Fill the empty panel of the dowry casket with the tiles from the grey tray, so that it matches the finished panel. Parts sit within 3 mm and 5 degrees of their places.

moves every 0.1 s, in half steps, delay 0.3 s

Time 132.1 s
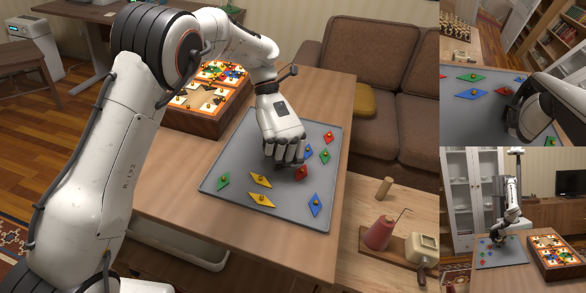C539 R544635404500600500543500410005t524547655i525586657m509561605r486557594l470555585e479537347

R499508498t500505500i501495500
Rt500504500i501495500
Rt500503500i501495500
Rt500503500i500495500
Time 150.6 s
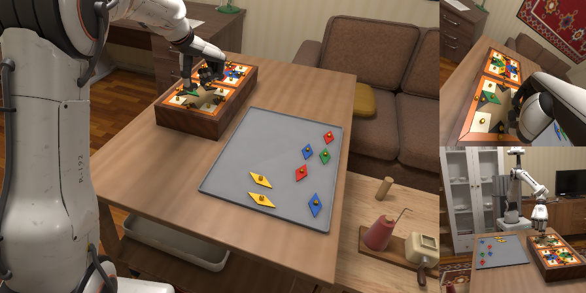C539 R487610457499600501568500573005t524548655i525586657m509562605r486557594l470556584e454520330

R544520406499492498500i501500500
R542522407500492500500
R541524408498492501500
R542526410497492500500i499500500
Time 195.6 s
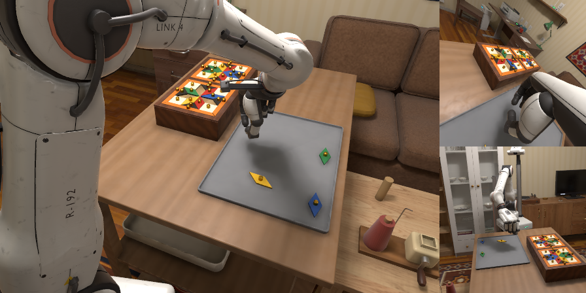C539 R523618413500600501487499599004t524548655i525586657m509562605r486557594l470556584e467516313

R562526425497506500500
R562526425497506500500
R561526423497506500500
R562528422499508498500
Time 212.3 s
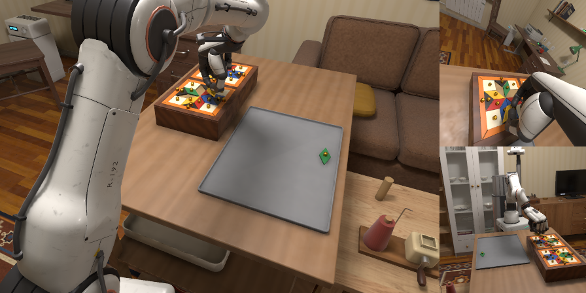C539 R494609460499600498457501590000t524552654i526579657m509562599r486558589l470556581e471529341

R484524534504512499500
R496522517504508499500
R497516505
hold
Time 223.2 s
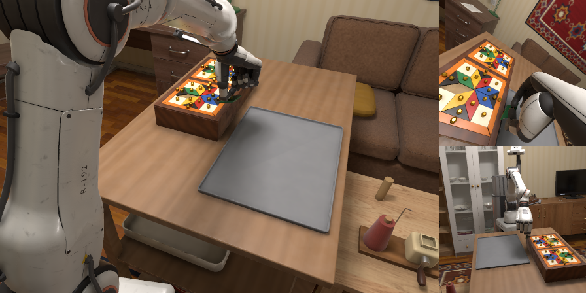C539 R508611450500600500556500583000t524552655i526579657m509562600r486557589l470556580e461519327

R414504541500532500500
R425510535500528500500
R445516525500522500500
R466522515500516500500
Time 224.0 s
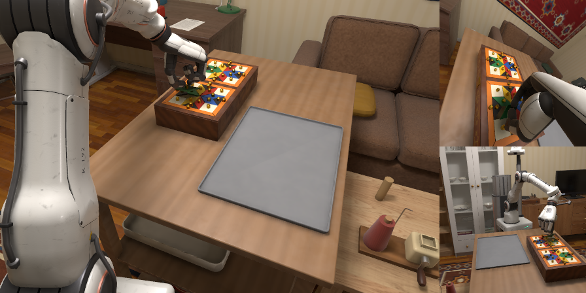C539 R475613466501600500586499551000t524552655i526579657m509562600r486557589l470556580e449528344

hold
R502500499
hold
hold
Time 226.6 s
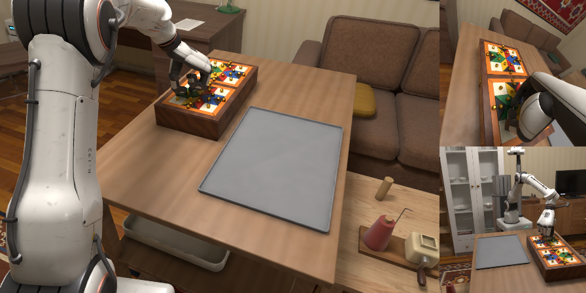C539 R476619467488599500588511547000t524552655i526579657m509562600r486557589l470556580e452529346

R496504498501500489500
R494504500
Rt500501500i500499500
Rt500499500i500501500
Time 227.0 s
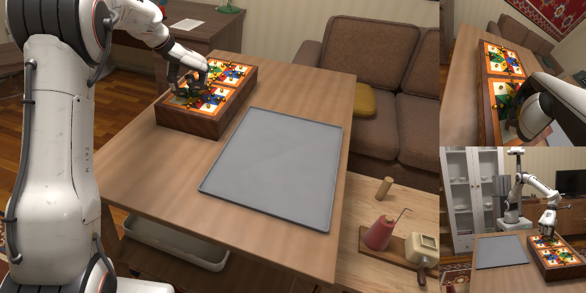C539 R476620467498600500588501547000t524552655i526579657m509562600r486557589l470556580e449530347

Rt500498500i500502500
Rt500497500i500503500
Rt500496500i499506500m500500502r500500502l500500502
Rt500498500m499500503r500500503
Rm499500503r500500503l500500503
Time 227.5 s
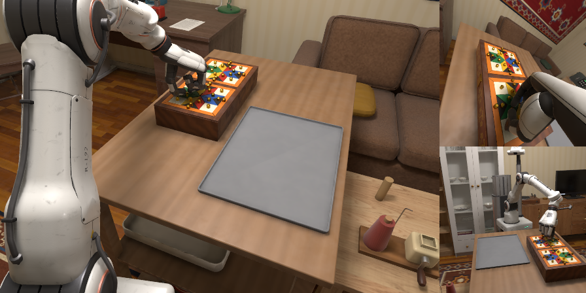C539 R475620467500600501588499547000t524551655i526580657m509562600r486557589l470556580e448530347

Rm500500503r500500502
Rr500500502l501500502
Rm500500501
hold
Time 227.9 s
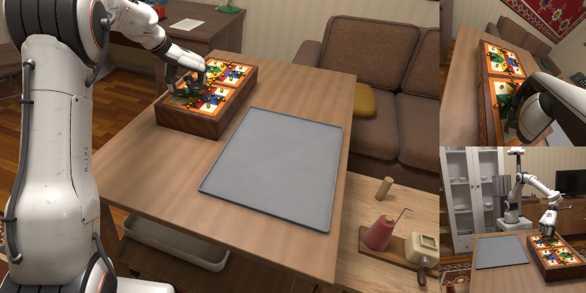C539 R475620467500600501588499547005t524548655i525586657m509562604r486557592l469556583e449530347

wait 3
R500500497
hold
hold
R500502497
hold
R500498497
R503488497
R506476495
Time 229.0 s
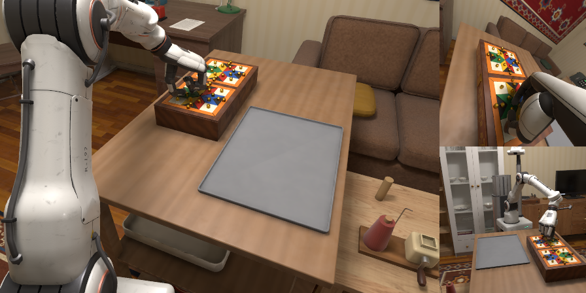C539 R475620467500600501588499547005t524548655i525586657m509562605r486557594l470556585e449530347

R518462487
R529452478t500497500i499502500
R541442471t500491500i499508500
R551438465498500501500t499486500i498513500
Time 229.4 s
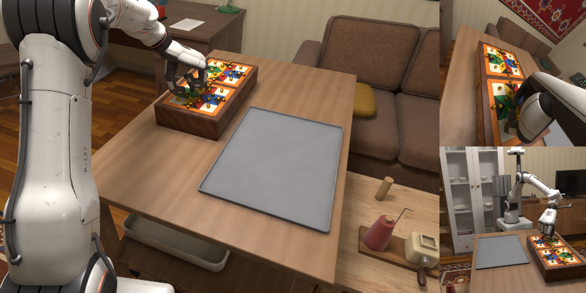C539 R476617466500600501588499547005t524548655i525586657m509562605r486557594l470556585e449529346

R559436461t498484506i497516506
R559442461t496490507i498512508
R551450465499500498500
R545460470t498498503
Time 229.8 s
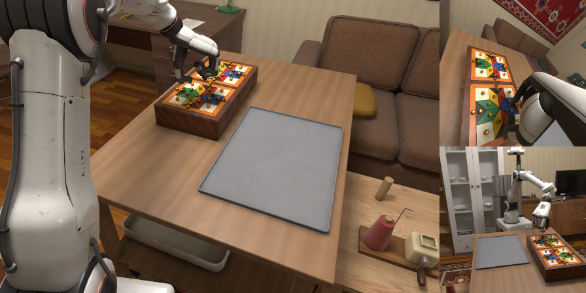C539 R486604460500600501588500547022t523536655i524597657m509562605r486557594l470556585e451524339

R535472476
R524484482
R514494488t502499501
R506500495
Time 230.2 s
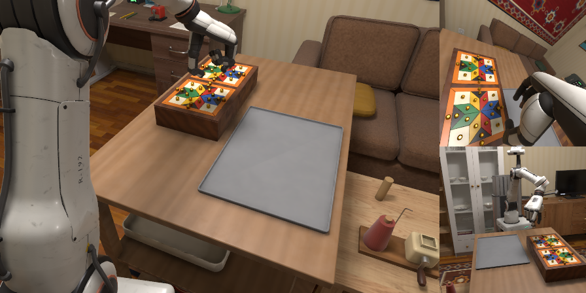C539 R497593453500600500588500547035t520528663i522606665m509562605r486557594l470556585e454521332

hold
hold
R500502497
hold
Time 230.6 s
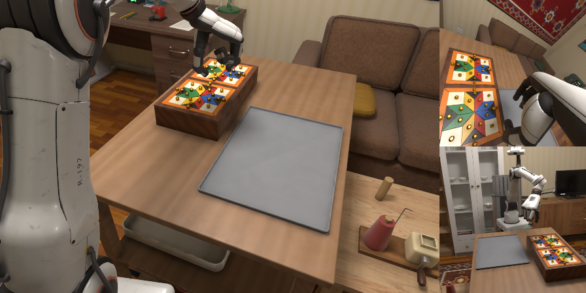C539 R499592451500600500588500547036t522527664i522606665m509562605r486557594l470556585e455520330

hold
hold
hold
hold
hold
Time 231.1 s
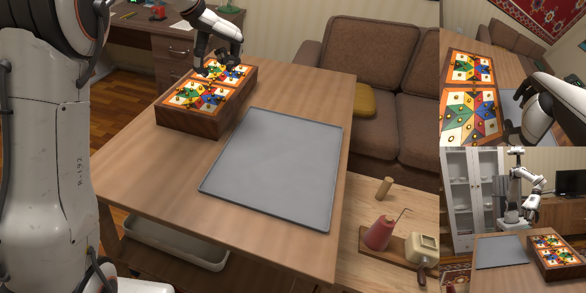C539 R499592451500600500588500547036t522527664i522606665m509562605r486557594l470556585e455520330

hold
hold
hold
hold
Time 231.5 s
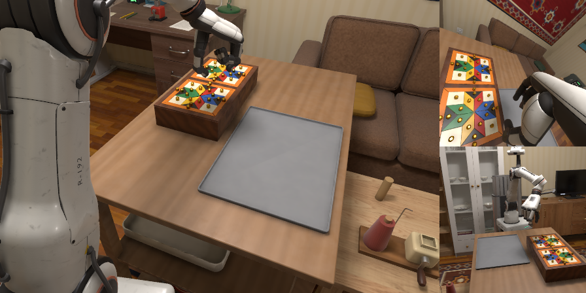C539 R499592451500600500588500547036t522527664i522606665m509562605r486557594l470556585e455520330

hold
hold
hold
hold
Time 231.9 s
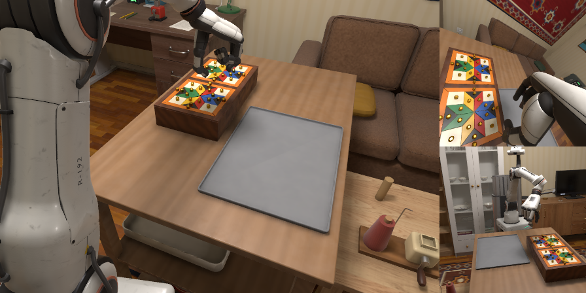C539 R499592451500600500588500547036t522527664i522606665m509562605r486557594l470556585e455520330

done
